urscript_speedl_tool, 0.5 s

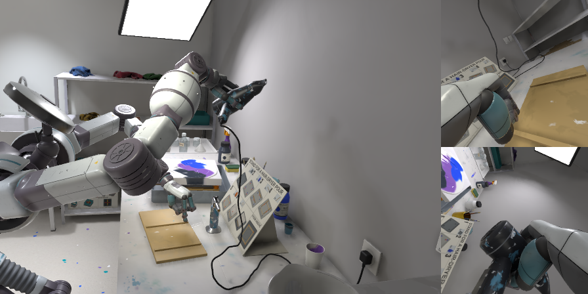R 87 189 1318, 82 57 2, 11 -19 97, 60, tips 21 16 153, 29 97 154, 7 96 154. L -97 706 1337, 31 93 -19, -79 36 49, 0, tips 30 -54 100, 26 -59 153, 9 -54 93. Base. Camera 1560, 2 27 96, 100 -8 0

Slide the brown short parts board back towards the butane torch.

speedl(in_tool([0.006, -0.009, 0.008, 0.00, 0.01, -0.01]), a=5) # right
rq_move(158) # right
set_thumb([0.000, 0.000, 0.000]) # right
set_index([0.000, 0.000, 0.000]) # right
set_middle([0.000, 0.000, 0.000]) # right
speedl(in_tool([-0.025, 0.028, 0.039, -0.03, -0.01, -0.03]), a=5) # left
rq_move(255) # left
set_thumb([0.000, 0.000, 0.000]) # left
set_index([0.000, 0.000, 0.000]) # left
set_middle([0.000, 0.000, 0.000]) # left
set_base([0.000, 0.000, 0.000])
